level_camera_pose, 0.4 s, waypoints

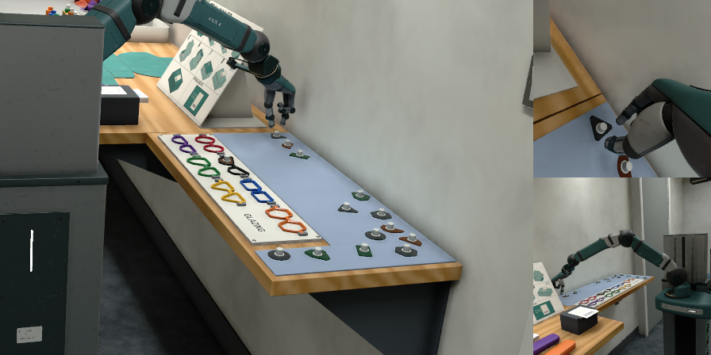R 94 605 2180, 3 100 3, 74 -4 67, 12, tips 15 28 125, 15 66 126, 7 43 74. Base. Camera 653, 4 33 94, 99 -11 0
R524651795503600503574496567012t500500500i500500500m500500500 B500500500

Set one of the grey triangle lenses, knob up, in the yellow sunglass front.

R524653799503600503573496568012
